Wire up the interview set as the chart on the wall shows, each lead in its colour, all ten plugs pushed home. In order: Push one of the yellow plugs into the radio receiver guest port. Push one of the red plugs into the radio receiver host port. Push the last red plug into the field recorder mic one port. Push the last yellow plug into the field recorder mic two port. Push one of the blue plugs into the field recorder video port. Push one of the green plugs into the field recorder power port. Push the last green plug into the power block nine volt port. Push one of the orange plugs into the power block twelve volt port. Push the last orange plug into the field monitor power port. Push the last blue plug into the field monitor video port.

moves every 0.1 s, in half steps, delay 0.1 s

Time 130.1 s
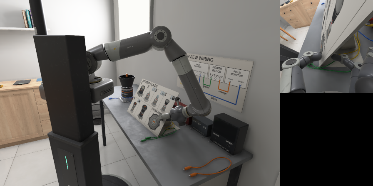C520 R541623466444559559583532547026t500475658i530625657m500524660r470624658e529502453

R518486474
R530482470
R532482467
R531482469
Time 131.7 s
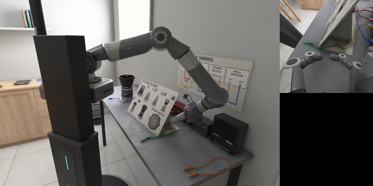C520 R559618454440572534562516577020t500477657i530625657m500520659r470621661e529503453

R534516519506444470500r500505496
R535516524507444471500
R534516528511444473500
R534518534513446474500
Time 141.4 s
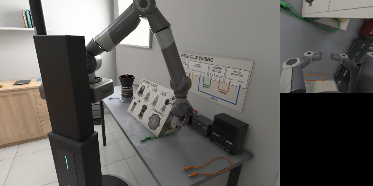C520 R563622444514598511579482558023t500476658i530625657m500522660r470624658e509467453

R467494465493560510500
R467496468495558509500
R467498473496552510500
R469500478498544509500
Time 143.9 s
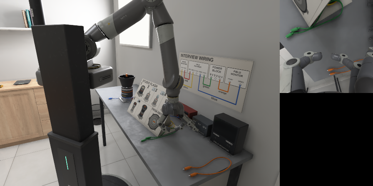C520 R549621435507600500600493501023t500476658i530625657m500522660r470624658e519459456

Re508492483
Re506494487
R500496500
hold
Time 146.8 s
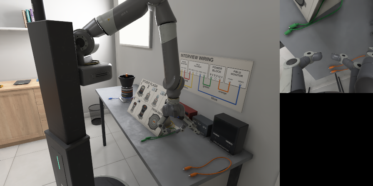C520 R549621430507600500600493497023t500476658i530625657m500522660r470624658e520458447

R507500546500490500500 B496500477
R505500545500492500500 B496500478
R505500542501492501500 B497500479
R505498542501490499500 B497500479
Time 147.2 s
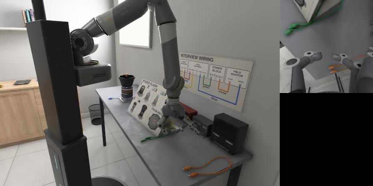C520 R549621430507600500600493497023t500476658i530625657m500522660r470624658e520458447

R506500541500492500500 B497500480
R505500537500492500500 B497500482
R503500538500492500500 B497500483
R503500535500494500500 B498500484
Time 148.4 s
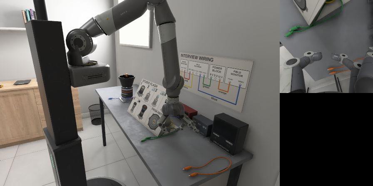C520 R549621433507600500600493500023t500476658i530625657m500522660r470624658e519457448

R499500507
R500500506500498500500
hold
hold
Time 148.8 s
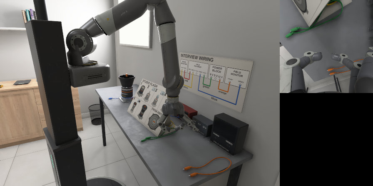C520 R550621435507600500600493501023t500476658i530625657m500522660r470624658e519458449

hold
R498498493500490500500
R498498487500478500500
R496496480500464500500
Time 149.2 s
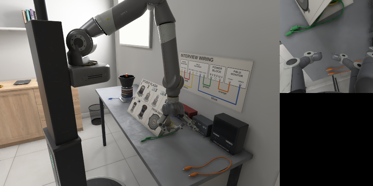C520 R549621433507600501599493509023t500476658i530625657m500522660r470624658e519457446

R496496475500454500500
R494496473500446500500
R493496472500438500500
R491496471501436501500
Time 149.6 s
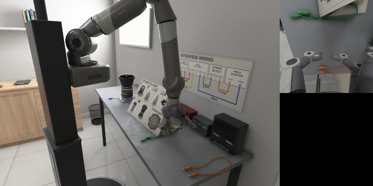C520 R548620427506600503587493549023t500476658i530625657m500522660r470624658e518456435

R492496474500436503500
R493496478499434501500
R492496482500434500500
R491498483500436500500
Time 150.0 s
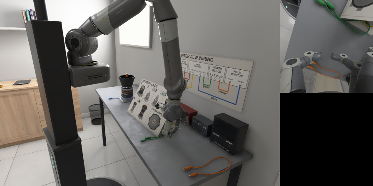C520 R546619423503600505551494586023t500476658i530625657m500522660r470624658e516455427

R492500485500436500500
R492500490500436500500
R491500495500436500500e498500487
R488502495500436500500
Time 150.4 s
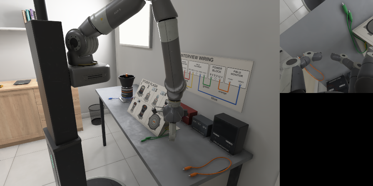C520 R544619420500600506502494600023t500476658i530625657m500522660r470624658e515456422

R489502498500434500500
R489502501500434500500
R489504503499436499500
R489504506499436499500
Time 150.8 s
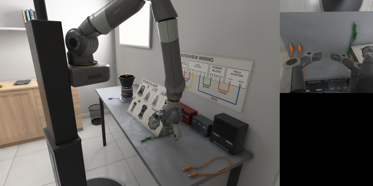C520 R541620420498600505452494588023t500476658i530625657m500522660r470624658e515456419

R489504509499436501500
R488504511499436501500
R488506511500436500500
R486506512500436500500
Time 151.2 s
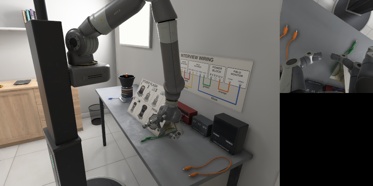C520 R539621422495600503415495553023t500476658i530625657m500522660r470624658e515457419

R485506514500434500500e500502497
R485506516500434500500e498504487
R484506515500436500500e500504492
R484506515500436500500e500504494
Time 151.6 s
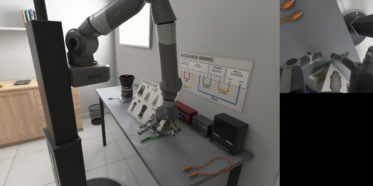C520 R535622425495600500400495504023t500476658i530625657m500522660r470624658e515458417

R485506519500436500500e501504496
R484506518499436499500e503502503
R482506516501436499500e503502506
R481506518501434499500e507502517
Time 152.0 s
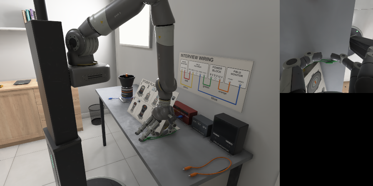C520 R532624429496600498411496454023t500476658i530625657m500522660r470624658e515458417

R480508519500434500500e510500533
R480508519500436500500e514500550
R480506519500438500500e513498563
R482504516500448500500e512498562
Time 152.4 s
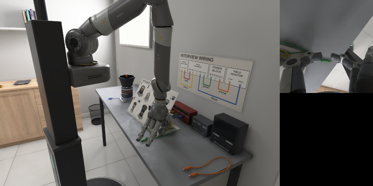C520 R527625433498600497445496417023t500476658i530625657m500522660r470624658e518458428

R486504512500460500500e508502542
R486506509500466500500e503504511
R485506511500462500500
R482506514500450500500e502508486
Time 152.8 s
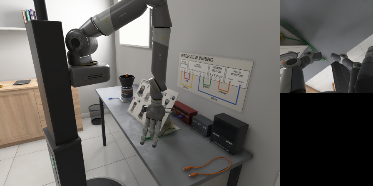C520 R524627436499600496473496404023t500476658i530625657m500522660r470624658e519459431

R478508518500440500500e506510500
R476512521500436500500e507512504
R473514521500434500500e509514502
R473514518501434499500e509516502
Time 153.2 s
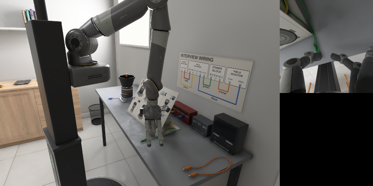C520 R519629440500600496522496403023t500476658i530625657m500522660r470624658e521462432

R474516520501438499500e512520505
R475520518500444500500e513524506
R481522515500454500500
R485526511500468500500
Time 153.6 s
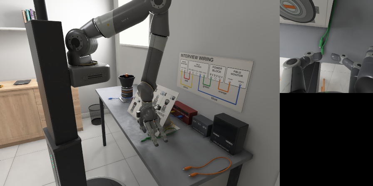C520 R514633444502600497562497421023t500476658i530625657m500522660r470624658e523467433

R490524505500480500500
R496514502500490500500
hold
hold
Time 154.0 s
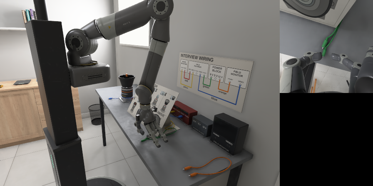C520 R513637445502600497569496428023t500476658i530625657m500522660r470624658e525471434

R490506496
R484514494
R487524494
R494530495
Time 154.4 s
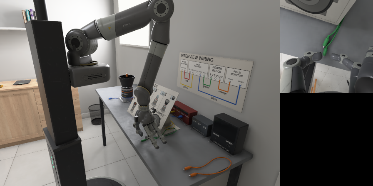C520 R510640444502600497569497428023t500476658i530625657m500522660r470624658e526474432

R497526497
R499518499
R507510493
R515502484
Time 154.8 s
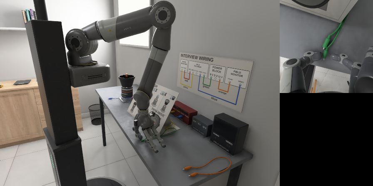C520 R510644443502600497569496428023t500476658i530625657m500522660r470624658e528479430

R520500478
R526500475
R528500474
R528500474
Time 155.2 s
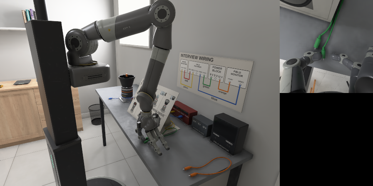C520 R516644437502600498569497428023t500476658i530625657m500522660r470624658e527478428

R530500476
R527498479
R515494498
R504492517
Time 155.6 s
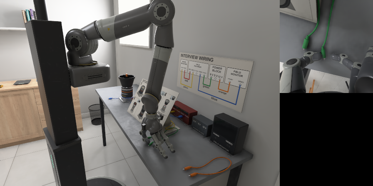C520 R521644434502600498569497428023t500476658i530625657m500522660r470624658e526476428

R498496517
hold
hold
hold
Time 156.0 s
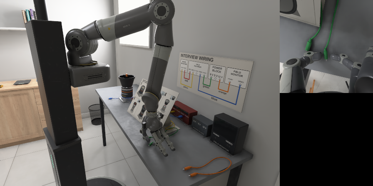C520 R521643436502600497569496428023t500476658i530625657m500522660r470624658e526476430

R502498504500504500500
R503498506500508500500
R502502504
R500506500
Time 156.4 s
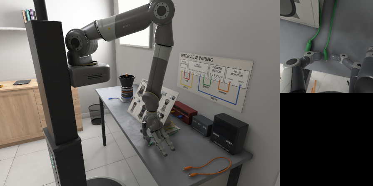C520 R521643437502600497566496425023t500476658i530625657m500522660r470624658e527476430

R504506496
R508502494
R511500491
R512500489
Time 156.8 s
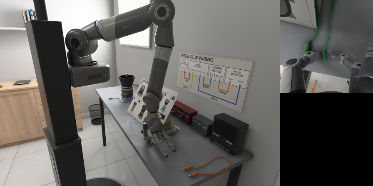C520 R523644435502600497567497425023t500476658i530625657m500522660r470624658e527476430

R512502489
R511502494
R513502506
R516502518
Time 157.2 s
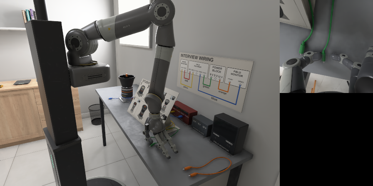C520 R526645434502600498566497425023t500476658i530625657m500522660r470624658e527477430

R511504515
R503504506
hold
hold
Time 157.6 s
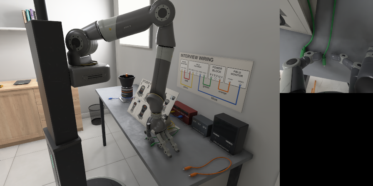C520 R527645436502600497566497425023t500476658i530625657m500522660r470624658e527477433

Rt500504500m500495500r500501499
hold
Rm500495500
Rt500503500m500495500
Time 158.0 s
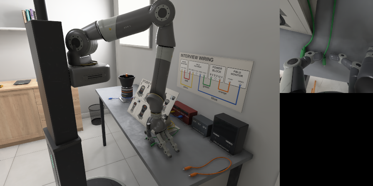C520 R527645436502600497566497425016t500479658i530625657m500518660r470623659e527477433

Rt500503500m500495500
Rt500504500m500495500
Rt500504500m500495500
Rt500504500m500495500
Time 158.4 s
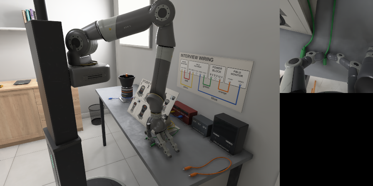C520 R527645436502600497567497425007t500482658i530625657m500512660r470623659e527477433

Rt500504500m500495500
Rt500504500m500496500
Rt500503498i500499501m500495497
Rt500503497i500498502m500494496r500499500
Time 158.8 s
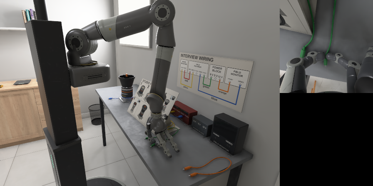C520 R527645436502600497567496425001t500485659i530625657m500509661r470623659e527477433

R500498500i500497503m500493496r500499501
R500490500t500503498i500497503
R499482499m500494497r500501499
R499478499
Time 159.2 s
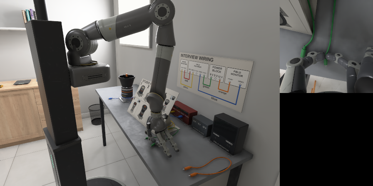C520 R527643436502600497567496425000t500485658i530621660m500508660r470621661e527475433

R500474500i500499501
R501472501r500499501
R499478501r500498502
R500486500
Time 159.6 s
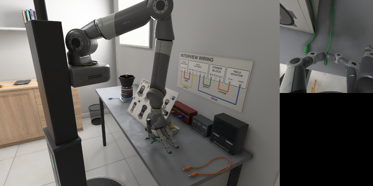C520 R527637436503600497567496425000t500485658i530620661m500508660r470620661e525470434

R500492500r500500499
hold
hold
hold
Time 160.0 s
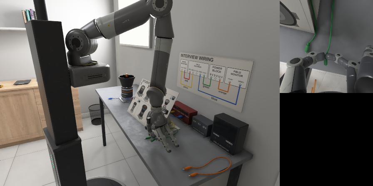C520 R527637436502600497567496425000t500485658i530620661m500508660r470615665e524469435

Ri500505495r500506495
Rr500506495
Ri500506495
Rr500506495
Ri500506495
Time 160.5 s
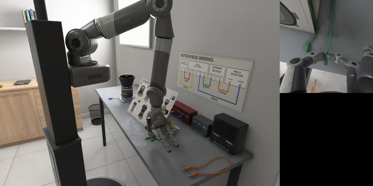C520 R527637436502600497567496425000t500485658i530623659m500508660r470617663e524469435

Ri500502498r500506495
hold
hold
hold
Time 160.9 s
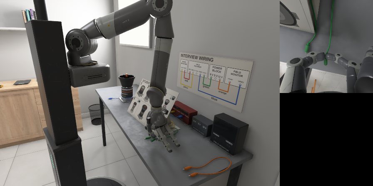C520 R527637436502600497567496425000t500485658i530625657m500508660r470623658e524469435

R501488493500514500500
R504474487500530500500
R505470483501544501500
R506472478501556501500
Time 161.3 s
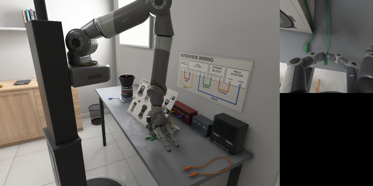C520 R528633435502600497554497416000t500485658i530624658m500508660r470624658e522464434

R507476477499568501500
R510478477499574501500
R512482481499576501500
R512484481497578500500
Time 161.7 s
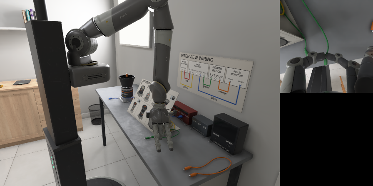C520 R529628429499600497503497400000t500485658i530624658m500508660r470624658e520460437

R510488480497576500500
R510492480499576501500
R512494481499578501500
R513494482497576500500
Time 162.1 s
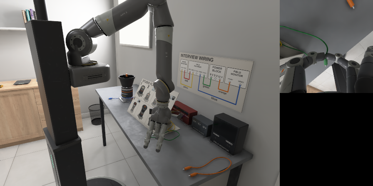C520 R532625425497600497445496417000t500485658i530624658m500508660r470624658e521461449

R515494484497576500500
R515494484497576503500
R515496484497576503500
R519498485497578503500
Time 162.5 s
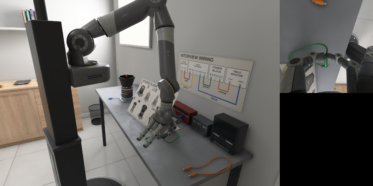C520 R535624421494600498407493463000t500485658i530624658m500508660r470624658e522465459

R521500486499578504500
R525500487499578504500
R531500490500576506500e511532515
R537502495502574507500e512534511
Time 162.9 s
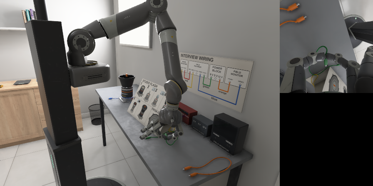C520 R540624418490600502403490523000t500485658i530624658m500508660r470624658e524471463

R545504500503570508500e513544512
R555506504505568510500e515548508
R570508515506564511500e516554503
R585510528511558512500e518554486
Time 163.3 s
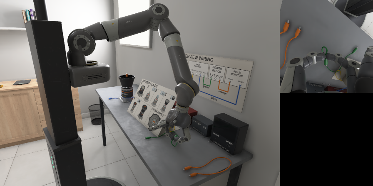C520 R551624419486598511430483569000t500485658i530624658m500508660r470624658e527482465

R591512542513548512500
R589514553515536511500
R581514565515526511500
R571514580516516509500
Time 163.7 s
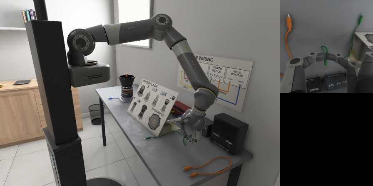C520 R571627430482595525458470586000t500485658i530624658m500508660r470624658e531493458

R557512592516510509500
R539512597515506508500
R520512604514502505500
R500512608512502505500
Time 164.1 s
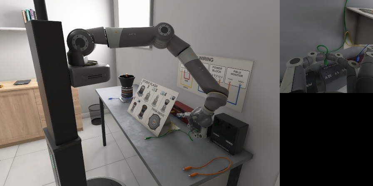C520 R582630451477590536467458584000t500485658i530624658m500508660r470624658e532501458

R487512607510502504500
R477514603507500504500
R471514598506500503500
R472514588
